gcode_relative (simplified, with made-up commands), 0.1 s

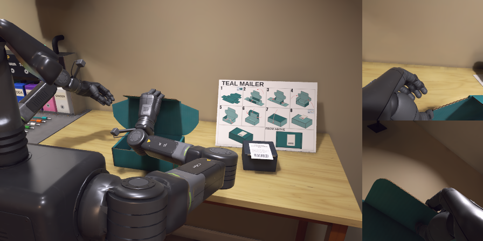R 658 -13 251, 99 6 -12, 12 1 99, 1, tips 15 39 123, 21 54 125, 4 55 125, -13 55 123, -27 58 110. L 694 199 213, 13 -70 -70, -98 -19 0, 31, tips 15 -24 124, 21 -70 125, 4 -70 125, -13 -71 122, -27 -72 109. Base. Camera -304 -394 608, 88 25 -40, 26 -97 -2

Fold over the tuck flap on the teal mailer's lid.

T1 G91 G1 X2.9 Y0.1 Z-11.5 A0.3 B-3.5 C0.3 S0.0
